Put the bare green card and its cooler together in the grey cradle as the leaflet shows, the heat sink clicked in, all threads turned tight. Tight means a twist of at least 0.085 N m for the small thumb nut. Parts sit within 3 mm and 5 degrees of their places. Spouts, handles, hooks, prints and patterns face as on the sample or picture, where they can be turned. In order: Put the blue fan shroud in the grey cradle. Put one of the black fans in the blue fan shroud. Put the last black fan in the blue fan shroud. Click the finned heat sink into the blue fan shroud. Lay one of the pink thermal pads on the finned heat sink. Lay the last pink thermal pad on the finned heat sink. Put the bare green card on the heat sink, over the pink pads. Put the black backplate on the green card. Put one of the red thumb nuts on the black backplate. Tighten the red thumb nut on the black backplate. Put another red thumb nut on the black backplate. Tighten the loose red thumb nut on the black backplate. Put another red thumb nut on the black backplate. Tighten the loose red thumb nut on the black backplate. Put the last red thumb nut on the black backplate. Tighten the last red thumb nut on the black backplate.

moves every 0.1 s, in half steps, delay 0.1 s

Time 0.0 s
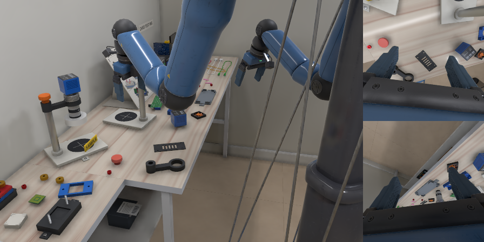C527 R564616559482594528414500448094e607588475 L452610517498599517565488575094e495581446

hold
L497494505
L492488512
L483476524
L474464539
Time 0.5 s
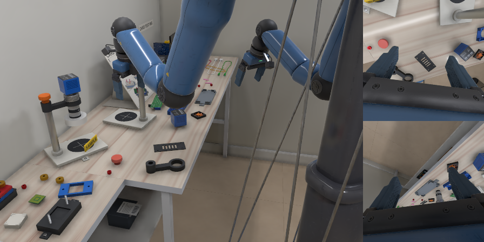C527 R564616559482594528414500448094e607588475 L450608520498599517565488576094e492579449

L469456546
L469454546
L474462539
L481474527
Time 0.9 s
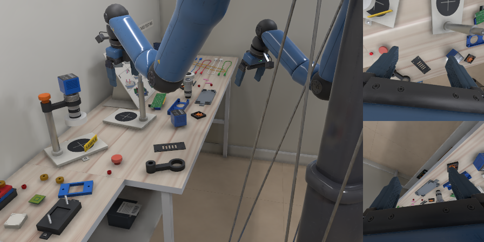C527 R564616559483594528414499448094e607588475 L442598531499599516564488576094e485571459

L490484512
hold
L500498500
hold
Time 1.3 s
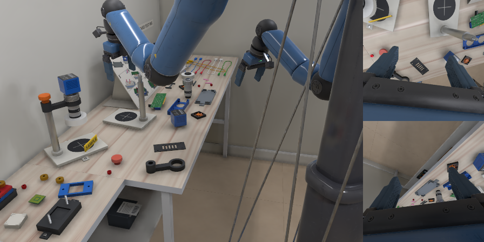C527 R564616559482594528414499448094e607588475 L442597532498599516564488576094e484569461

hold
B497497500
B491489500
B483480500
B477473500
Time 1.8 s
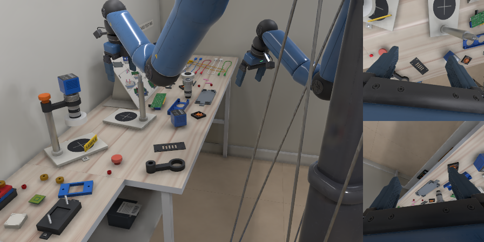C527 R566616558483594528414500448094e612588473 L444598531499599516564488576094e490569459

B474470500
B476472500
B481479499
R492500502 B490489500
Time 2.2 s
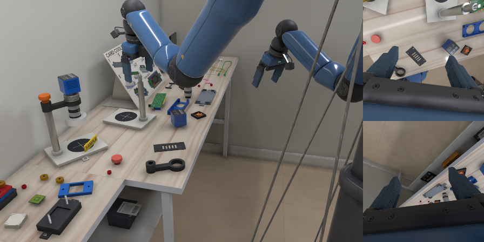C527 R587616552482594528414499449094e628588469 L465595526498599517565489575094e505569455

B499497501
B506497504
B510492507
B512485511
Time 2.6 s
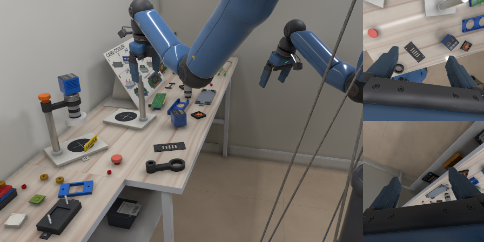C527 R584616554483594528415500448094e629588471 L462597526499599517564488576094e506569456

B515478514
B519472517
B522468520
B525466523
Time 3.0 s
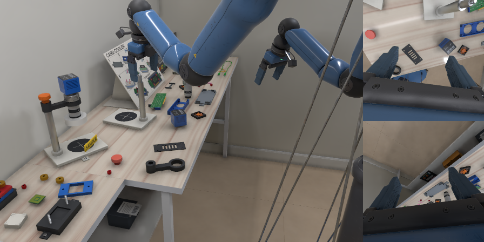C527 R585616564481594527417499444094e632588485 L464596531497599517560488579094e511569464

B529464526
B532461528
B534458530
B534456531
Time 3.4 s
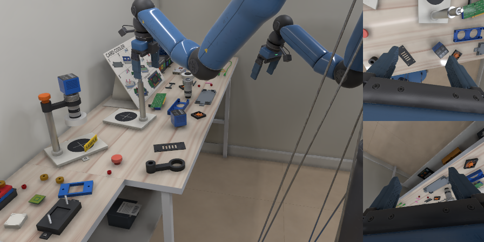C527 R580616582479594526422500437094e635588508 L463597539496599516554488584094e516569477

B535455531
B535455531
B536455532
B535456532
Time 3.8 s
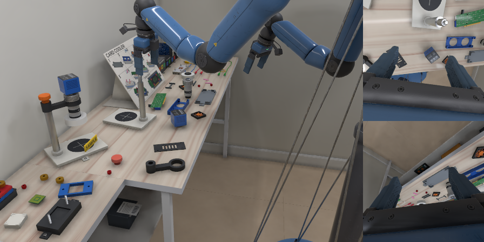C527 R576616604476594523429499430094e637588535 L464596549494599516545488588094e521569492

B534457530
B532459529
B531461527
B528464525
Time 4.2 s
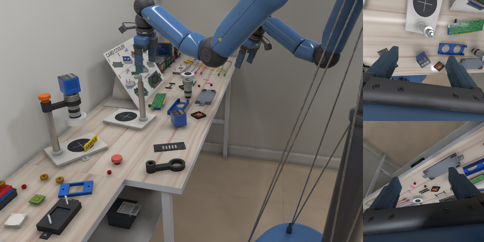C527 R568616623474594521436499424094e635588560 L461597558493599515537488592094e525569506

B524468522
B521472519
B518477516
B515481514
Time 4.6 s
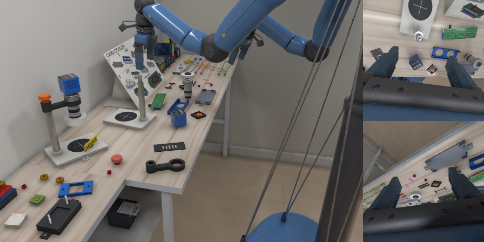C527 R562616636473594519441499420094e633588576 L460597565492599514531489595094e526569516

B510486510
B506492506
B503497502
B504501500
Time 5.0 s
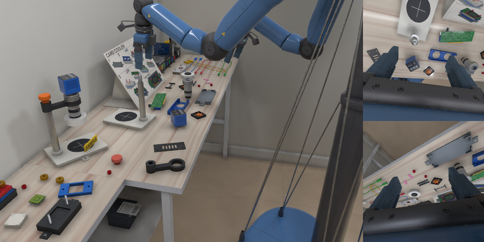C527 R559616641472594518443499418094e632588582 L459597567492599514528489595094e526569519

B509504500
B516508500
B522510500
B526512500
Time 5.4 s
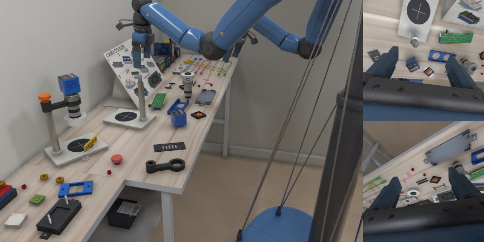C527 R553616642472594519443499418094e626588583 L453596568491599515528488595094e520569521

B529513500
B530513500
B529513500
B526512500
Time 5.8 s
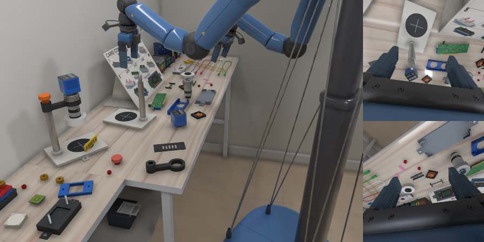C527 R540616646473594519443500418094e612588587 L439597572492599514528488595094e506569525

B522511500
B518508500
B512506500
B506503500
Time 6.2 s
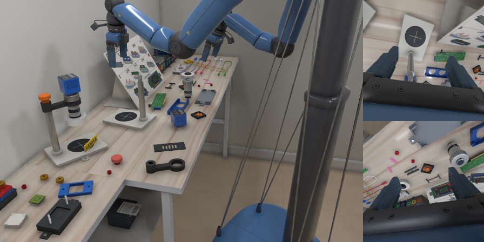C527 R530616649473594519443500418094e603588590 L429597575492599514528488595094e497569527

hold
hold
hold
hold
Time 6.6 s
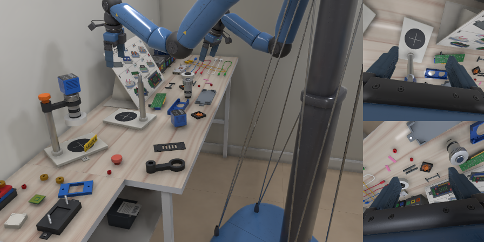C527 R529616649472594519443499418094e603588590 L429597575492599514528488595094e497569527

hold
hold
hold
hold
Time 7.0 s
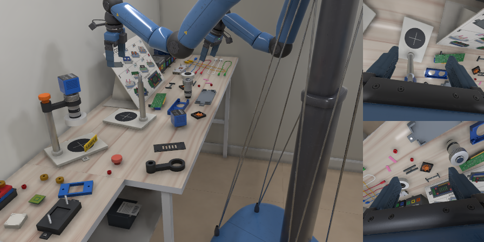C527 R529616649473594519443500418094e603588590 L429597575492599514528488595094e497569527

hold
hold
R502504500 L502504500
R500516500e500516500 L500516500e500516500
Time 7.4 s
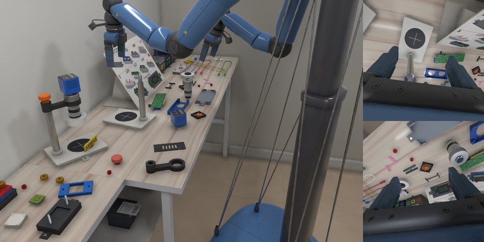C527 R529616649472594519443499418094e603588590 L429597575492599514528488595094e497569527

R498528500e498532500 L498530500e498530500
R498538500e500540500 L498540500e500540500
R500548500e502540498 L500548500e502542500
R502550500e503540497 L502548500e502542500
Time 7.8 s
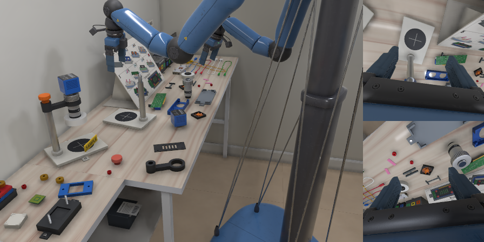C527 R529624649472594519443500418094e603596590 L429604575492599514528488595094e497577527

R502542500e500540500 L502540500e500540500
R500540500e500540500 L500538500e500540500
R500540500e500540500 L500540500e500540500
R500538500e500540500 L500540500e500540500
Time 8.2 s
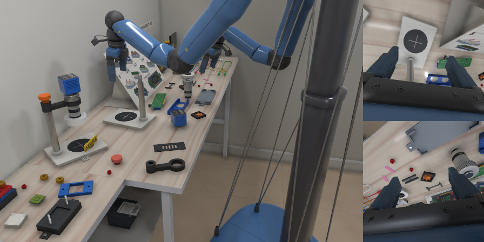C527 R529634649472594519443499418094e603605589 L429614575492599514528488595094e497586527

R500536500e500540500 L500538500e500540500
R500536500e500540500 L500536500e498540500
R500538500e500540500 L500538498e500540500
R500540500e500540500 L500538498e500540500
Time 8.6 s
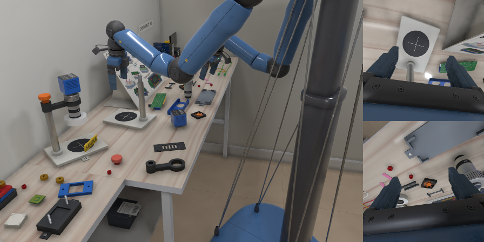C527 R529642649472594519443499418094e603614590 L429623575492599514528488595094e497595527

R500538498e500540500 L502538500e500540500
R500532498e498540500 L500532500e498538502
R502520500e497534503 L500522500e497532503
hold
